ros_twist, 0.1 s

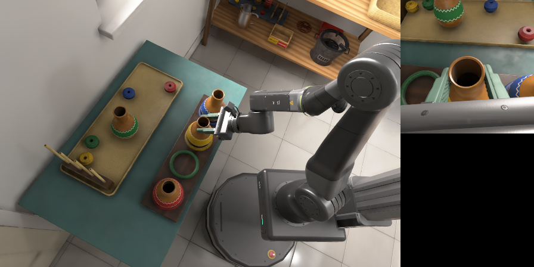R 415 -262 160, 77 -20 -61, -25 -97 0, 46. Base. Camera 524 130 991, -11 -39 -91, -99 -1 13

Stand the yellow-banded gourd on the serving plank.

twist: {linear: {x: -0.002, y: 0.005, z: -0.005}, angular: {x: 0.00, y: 0.00, z: 0.00}}
gripper: {position: 0.072}
cmd_vel: {linear: {x: 0.000, y: 0.000}, angular: {z: 0.00}}
